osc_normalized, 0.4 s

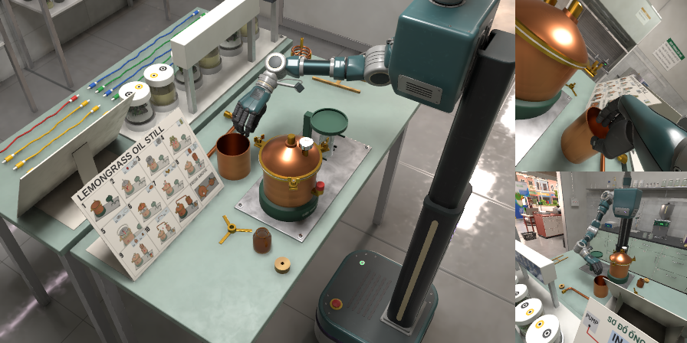R 522 90 137, 7 37 -93, -5 93 36, 25, tips 15 27 124, 21 67 125, 4 67 125, -12 68 121, -28 69 109. Base. Camera -194 1091 1250, 39 -57 -73, -83 -56 -1

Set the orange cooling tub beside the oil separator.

[0.014, 0.006, -0.028, -0.004, -0.003, 0.000, 0.48, 0.000, 0.000, 0.000, 0.000, 0.000, 0.000, 0.000, 0.000, 0.000, 0.000, 0.000, 0.000, 0.000, 0.000, 0.000, 0.000, 0.000, 0.000]
